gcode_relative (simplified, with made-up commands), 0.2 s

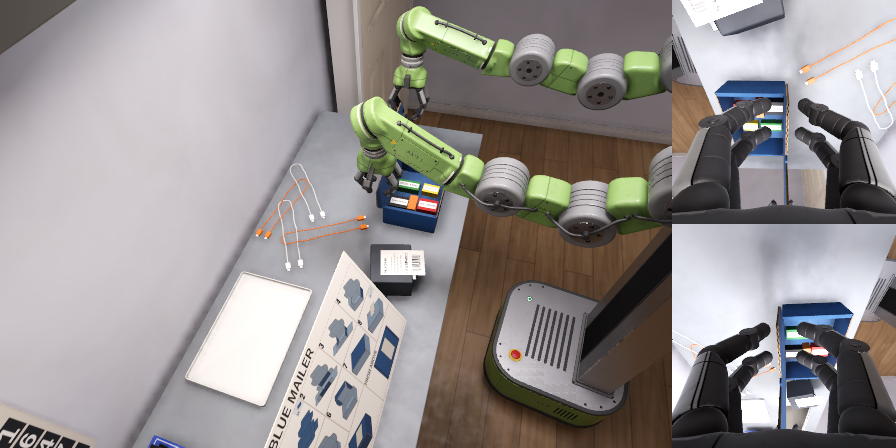R 697 -123 207, -3 17 -99, -99 -12 1, 28, tips 18 -22 146, 18 22 146, -18 22 146, -18 -22 146. L 661 178 207, 1 -17 -99, 99 11 -1, 28, tips 19 22 147, 18 -22 146, -18 -22 146, -18 21 146. Base. Camera 357 877 1036, 34 -51 -79, -89 -44 -9

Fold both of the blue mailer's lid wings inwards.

T1 G91 G1 X-2.2 Y7.5 Z-10.3 A0.0 B0.0 C0.0 S28.0
T2 G91 G1 X0.8 Y-7.1 Z-10.3 A0.0 B0.0 C0.0 S28.0
